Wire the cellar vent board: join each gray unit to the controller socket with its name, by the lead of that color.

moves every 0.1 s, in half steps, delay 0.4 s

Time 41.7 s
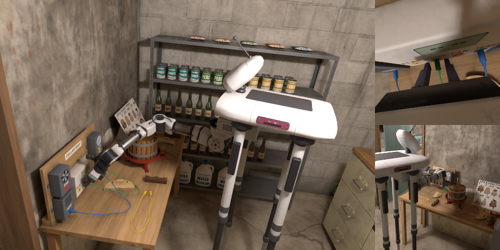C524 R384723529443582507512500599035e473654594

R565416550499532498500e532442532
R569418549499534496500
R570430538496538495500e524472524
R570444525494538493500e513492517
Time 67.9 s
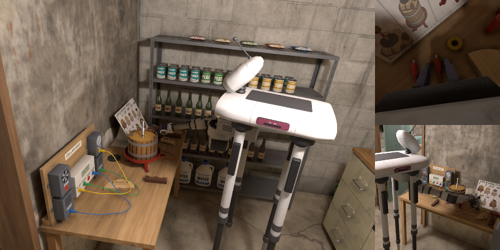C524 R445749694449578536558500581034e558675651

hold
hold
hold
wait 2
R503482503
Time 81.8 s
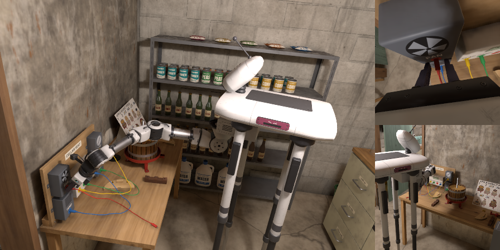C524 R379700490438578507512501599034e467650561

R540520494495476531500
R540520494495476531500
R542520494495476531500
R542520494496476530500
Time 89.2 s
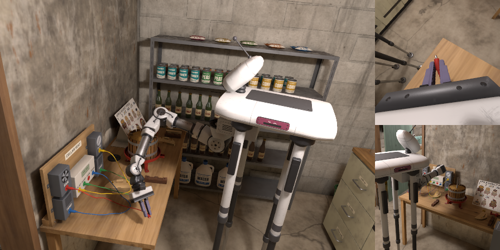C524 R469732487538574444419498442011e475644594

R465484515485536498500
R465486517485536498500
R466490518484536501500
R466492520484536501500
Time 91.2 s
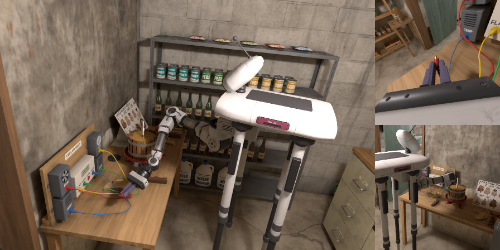C524 R435721506438539432426501568011e490653622

R483500520503538491500
R480500523505538490500
R476500526507536488500
R472504531506534484500
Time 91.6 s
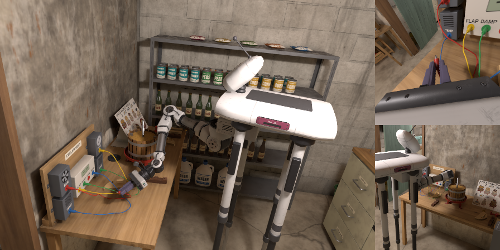C524 R431720511422544455451502587011e485649615

R468506539503534482500
R461508543504532478500
R453512552505528474500
R446512556502526472500
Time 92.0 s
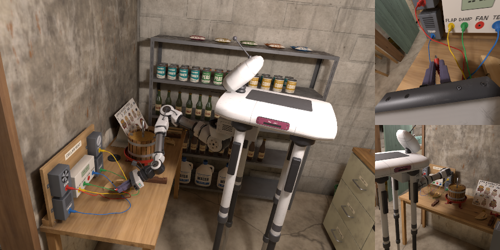C524 R427720515418551476473502596011e481646608

R442514563501524468500
R437516562499520469500e503482497
R429514556500516473500
R424514547500514477500
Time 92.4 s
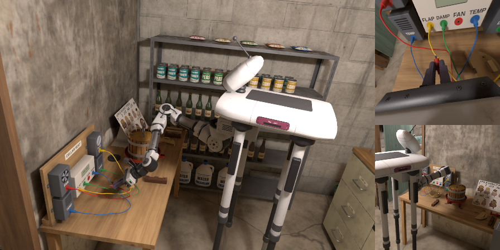C524 R417723525424565496496501600011e481642606

R426510532500508485500
R434508517
R454502507
R473500502
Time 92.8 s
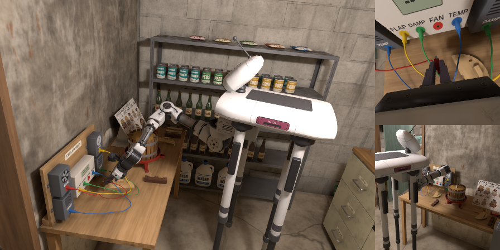C524 R401726539442581506511500599011e480641604

R488498501
hold
R500500500
hold
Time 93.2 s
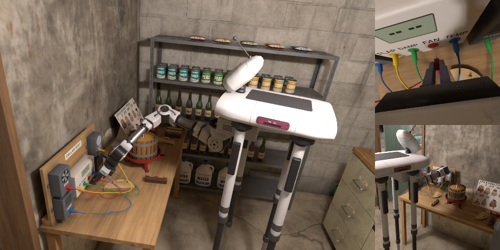C524 R391727541444582507512500599011e478645601

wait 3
R494496500
R489494499
R485496500
R486498502e498496492
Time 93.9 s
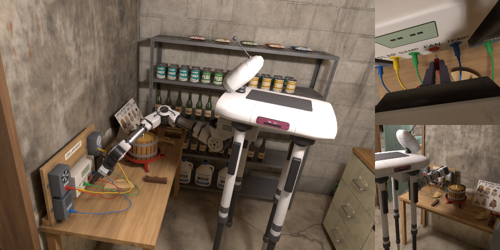C524 R390727541443582507512500599011e477645601

R486498502
R486498502
R486500502
R484502503
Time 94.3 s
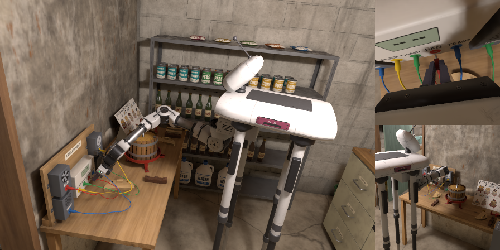C524 R388726541443582507512500599011e477645600

R480500504
R478500502
hold
hold
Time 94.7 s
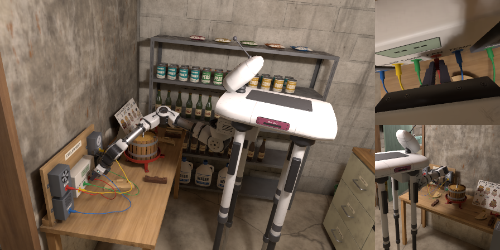C524 R385726541444583507512500599011e476646599

R492500500
R498500501
R502500499
R504500499
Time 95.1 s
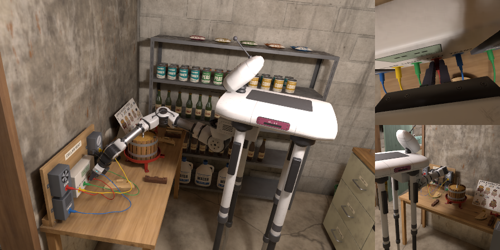C524 R384726542445583507512500599011e476646598

R504500499
hold
hold
R502500499500500500523
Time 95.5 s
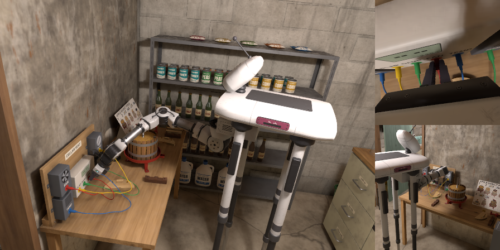C524 R384726542443582507512500599011e476646599

hold
hold
R502500499
hold
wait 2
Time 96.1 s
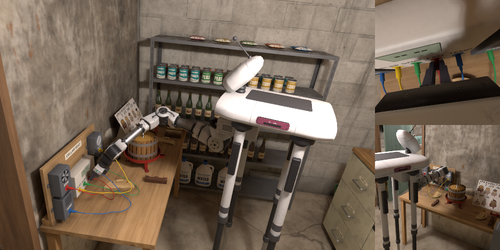C524 R384726542443582507512500599015e476646599

hold
R510484499
R524466497500500500526
R543450496e519452515
R557446494
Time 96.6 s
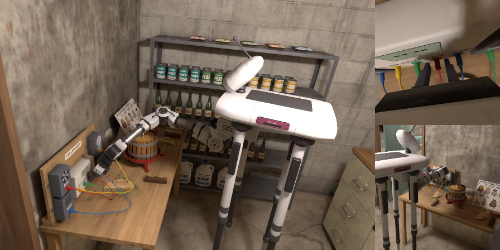C524 R384726542443582507512500599034e476646599

R570446490e528464531
R580448489e529486541
R583448490e528500546
R581448491e525496536
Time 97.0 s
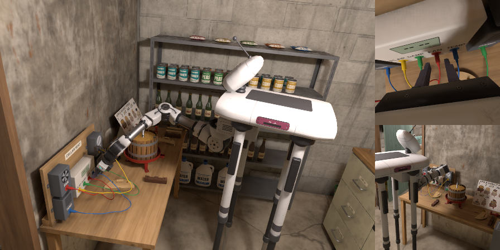C524 R394715540443582507512500599054e480638602

R567456493e521498529
R550468493e513508521
R528484496e503514512
hold
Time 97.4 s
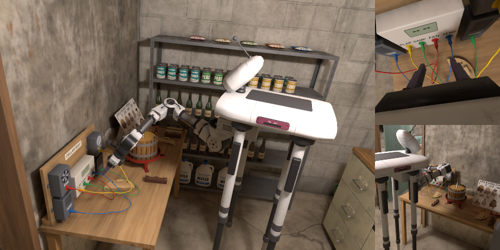C524 R410706538443582507512500599060e486635611

hold
hold
hold
hold
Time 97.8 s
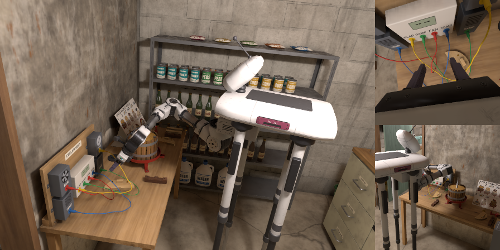C524 R416701538443582507512500599060e488637614

hold
hold
hold
hold
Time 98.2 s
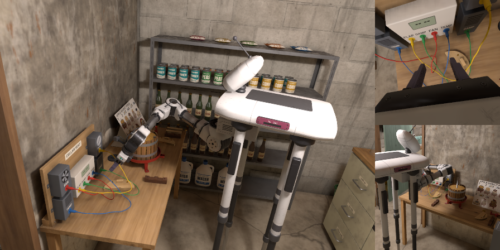C524 R416701538443582507512500599060e488637614

hold
hold
hold
hold
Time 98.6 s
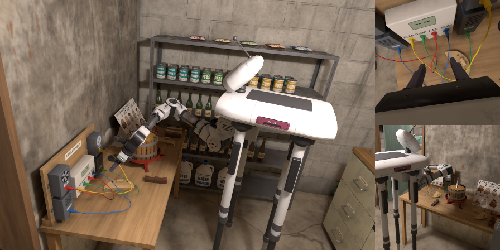C524 R416701538443582507512500599060e488637614

done
